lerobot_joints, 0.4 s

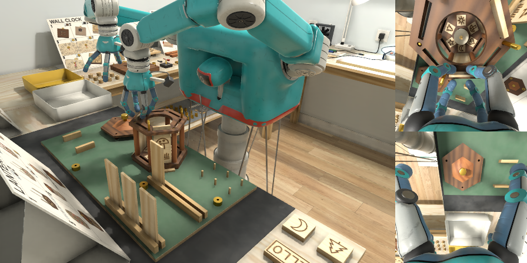R joints 84 70 -55 124 107 -100 118, 364 -241 207, -1 0 -100, 72 -69 -1, 126, tips 0 -94 108, 94 0 109, 0 92 111, -94 0 109. L joints 122 27 -102 92 -58 64 153, 410 -21 156, 2 -5 -100, 26 96 -4, 30, tips 0 22 123, 21 0 123, 0 -22 123, -22 0 123. Torso joints 380. Base. Camera 836 662 524, -61 -63 -48, -73 68 2
{"right_j1.pos": 83.7, "right_j2.pos": 70.3, "right_j3.pos": -55.0, "right_j4.pos": 123.8, "right_j5.pos": 107.2, "right_j6.pos": -99.9, "right_j7.pos": 117.8, "right_grip.pos": 100, "right_thumb_x.pos": 0.0, "right_thumb_y.pos": -93.5, "right_thumb_z.pos": 108.4, "right_index_x.pos": 94.4, "right_index_y.pos": 0.0, "right_index_z.pos": 109.3, "right_middle_x.pos": 0.0, "right_middle_y.pos": 92.1, "right_middle_z.pos": 110.5, "right_ring_x.pos": -94.3, "right_ring_y.pos": 0.0, "right_ring_z.pos": 109.2, "left_j1.pos": 122.1, "left_j2.pos": 26.6, "left_j3.pos": -101.8, "left_j4.pos": 92.2, "left_j5.pos": -57.9, "left_j6.pos": 63.5, "left_j7.pos": 152.7, "left_grip.pos": 24, "left_thumb_x.pos": 0.0, "left_thumb_y.pos": 21.7, "left_thumb_z.pos": 122.8, "left_index_x.pos": 21.5, "left_index_y.pos": 0.0, "left_index_z.pos": 122.7, "left_middle_x.pos": 0.0, "left_middle_y.pos": -21.9, "left_middle_z.pos": 123.2, "left_ring_x.pos": -21.8, "left_ring_y.pos": 0.0, "left_ring_z.pos": 123.2, "t1.pos": 380.1, "forward.pos": 0.0, "left.pos": 0.0, "turn_left.pos": 0.0}

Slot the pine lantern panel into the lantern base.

{"right_j1.pos": 83.7, "right_j2.pos": 70.2, "right_j3.pos": -55.0, "right_j4.pos": 123.7, "right_j5.pos": 107.2, "right_j6.pos": -99.9, "right_j7.pos": 117.8, "right_grip.pos": 100, "right_thumb_x.pos": 0.0, "right_thumb_y.pos": -93.6, "right_thumb_z.pos": 108.3, "right_index_x.pos": 94.8, "right_index_y.pos": 0.0, "right_index_z.pos": 108.7, "right_middle_x.pos": 0.0, "right_middle_y.pos": 94.0, "right_middle_z.pos": 108.8, "right_ring_x.pos": -94.6, "right_ring_y.pos": 0.0, "right_ring_z.pos": 108.8, "left_j1.pos": 122.0, "left_j2.pos": 31.4, "left_j3.pos": -97.6, "left_j4.pos": 92.0, "left_j5.pos": -57.8, "left_j6.pos": 70.1, "left_j7.pos": 134.7, "left_grip.pos": 24, "left_thumb_x.pos": 0.0, "left_thumb_y.pos": 21.8, "left_thumb_z.pos": 122.2, "left_index_x.pos": 22.1, "left_index_y.pos": 0.0, "left_index_z.pos": 122.6, "left_middle_x.pos": 0.0, "left_middle_y.pos": -22.6, "left_middle_z.pos": 123.0, "left_ring_x.pos": -21.6, "left_ring_y.pos": 0.0, "left_ring_z.pos": 122.6, "t1.pos": 380.1, "forward.pos": 0.0, "left.pos": 0.0, "turn_left.pos": 0.0}
